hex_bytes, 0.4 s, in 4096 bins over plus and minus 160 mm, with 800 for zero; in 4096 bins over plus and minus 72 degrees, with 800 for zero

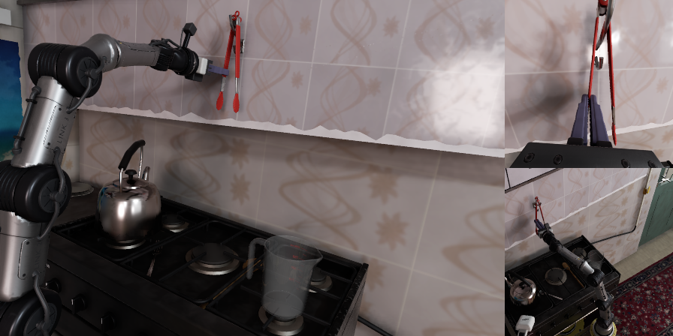R -92 -51 995, 55 4 83, 82 11 -56, 3. Camera 507, 2 22 97, 99 -11 0

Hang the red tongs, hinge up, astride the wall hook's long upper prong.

6DA80287E7F679F7FFFFF
